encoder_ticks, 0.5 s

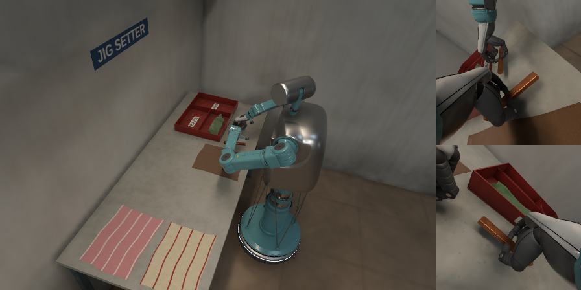R joints 5 68 -25 130 23 -64 62, 397 -331 27, -2 0 -100, 99 -12 -2, 4, tips 18 33 106, 18 59 108, 7 44 63. L joints 65 3 -85 89 50 -56 12, 385 -155 31, 0 0 -100, -26 97 0, 4, tips 18 -33 107, 18 -59 108, 6 -44 63. Torso joints 294. Base. Camera 117 1285 1292, 19 -73 -66, -95 -31 6
2099,2827,1760,3529,2314,1318,2754,4,18,33,106,18,59,108,7,44,63,2786,2077,1077,3066,2616,1412,2185,4,18,-33,107,18,-59,108,6,-44,63,294,0,0,2048

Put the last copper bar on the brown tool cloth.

2144,2807,1742,3536,2353,1282,2712,0,19,38,103,20,52,104,7,44,63,2741,2138,1094,3206,2431,1298,2449,0,18,-38,104,19,-53,105,6,-44,63,294,0,0,2048
